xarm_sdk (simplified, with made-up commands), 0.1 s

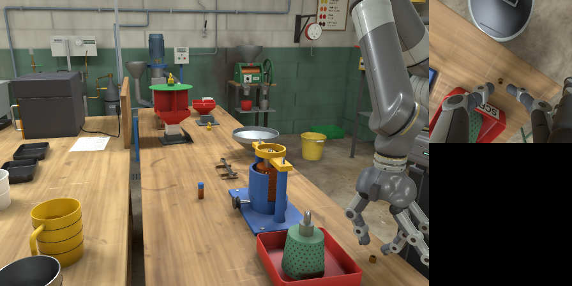R 413 181 54, 0 0 -100, -37 93 0, 24, tips 0 -25 176, 30 124 157, 0 22 178, -30 124 158. Camera 982 648 486, -35 -89 -30, -93 37 0
arm.set_servo_cartesian([413.0, 181.0, 53.9, 180.0, 0.2, -158.4])
arm.set_gripper_position(134)
arm.move_thumb(0.0, -25.0, 176.0)
arm.move_index(30.3, 124.2, 157.3)
arm.move_middle(0.0, 22.3, 178.2)
arm.move_ring(-30.3, 124.0, 157.7)

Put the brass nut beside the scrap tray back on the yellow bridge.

arm.set_servo_cartesian([412.6, 182.5, 43.8, 180.0, 0.2, -159.9])
arm.set_gripper_position(136)
arm.move_thumb(0.0, -24.3, 176.1)
arm.move_index(30.3, 125.4, 156.9)
arm.move_middle(0.0, 22.4, 178.5)
arm.move_ring(-30.3, 125.0, 157.1)
